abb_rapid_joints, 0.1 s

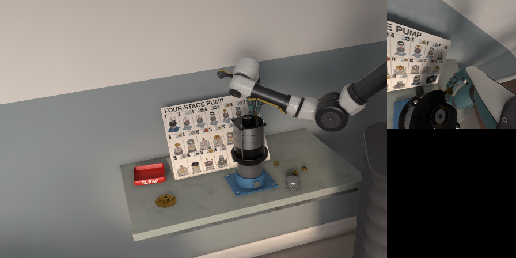R joints 36 13 73 -28 -109 82, 502 -436 279, 0 0 -100, -17 -99 0, 15, tips 15 31 125, 24 62 126, 6 62 125, -10 40 66, -22 39 60. Torso joints 446. Base. Camera 259 943 880, 30 -85 -43, -95 -29 -9
MoveAbsJ [36.4,12.9,72.8,-28.3,-108.9,82.3], vmax, fine, tool0;
g_MoveTo 15.5;
Set_thumb [15.3,31.1,124.7];
Set_index [23.9,61.7,125.5];
Set_middle [6.3,61.6,125.5];
Set_ring [-9.7,40.3,65.8];
Set_little [-21.5,39.2,59.6];
Set_torso [446.4];
Set_base [0.0,0.0,0.0];

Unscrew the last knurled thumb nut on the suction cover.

MoveAbsJ [30.3,15.1,83.0,-23.0,-102.6,68.2], vmax, fine, tool0;
g_MoveTo 0.5;
Set_thumb [19.4,67.2,106.6];
Set_index [20.9,43.8,117.8];
Set_middle [5.2,43.9,115.9];
Set_ring [-9.7,40.3,63.3];
Set_little [-20.5,39.2,57.6];
